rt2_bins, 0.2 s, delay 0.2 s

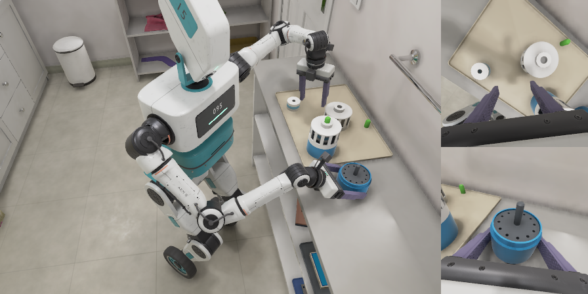R 587 181 24, 52 70 -49, 80 -60 0, 107. L 312 400 126, 7 6 -100, 100 0 7, 80. Base. Camera 685 -629 964, -45 53 -72, 79 60 -5

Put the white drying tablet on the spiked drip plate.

0 128 128 128 128 128 128 60 106 139 117 124 130 144 95 128 128 128
